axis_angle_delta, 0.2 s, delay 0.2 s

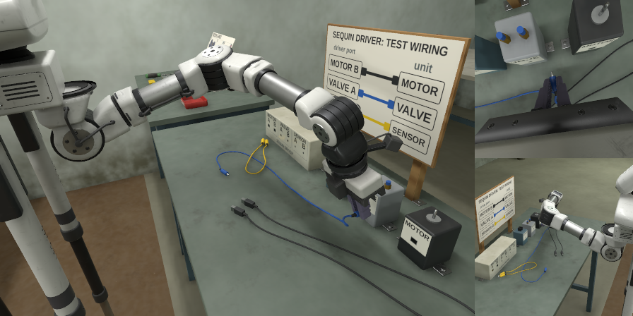R 728 -396 80, 37 -3 -93, -7 -100 0, 11. Base. Camera 312 -751 484, 35 81 -48, 90 -42 -6

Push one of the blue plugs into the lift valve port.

position: 0.3 0.5 -0.1; rotation: 0.71 0.67 0.22 0.1; gripper: 0.0
base: 0.0 0.0 0.0
